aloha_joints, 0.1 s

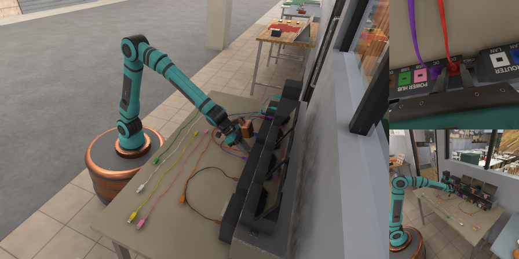R joints 24 13 105 32 17 -40, 849 -317 48, 73 -16 -66, 21 98 0, 27. Camera 773 -1183 783, -17 79 -60, 98 22 1
[0.424, 0.219, 1.828, 0.567, 0.298, -0.691, 0.25]

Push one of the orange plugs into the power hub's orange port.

[0.426, 0.211, 1.832, 0.563, 0.303, -0.688, 0.25]
